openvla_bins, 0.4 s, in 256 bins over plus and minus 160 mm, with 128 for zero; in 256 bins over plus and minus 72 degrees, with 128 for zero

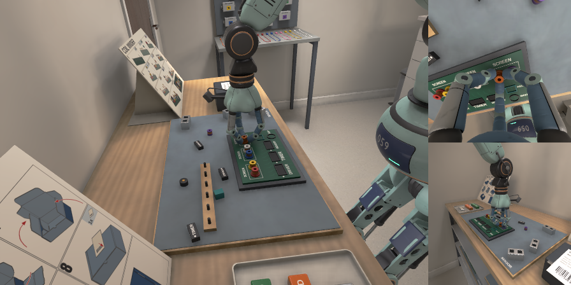R 81 -15 722, 9 85 52, 71 -42 56, 15, tips 0 -16 146, 12 7 146, -14 8 146. Base. Camera 417, -9 -85 -52

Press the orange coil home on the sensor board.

128 126 127 128 128 128 34 128 128 128 128 128 128 128 128 128 128 128 128
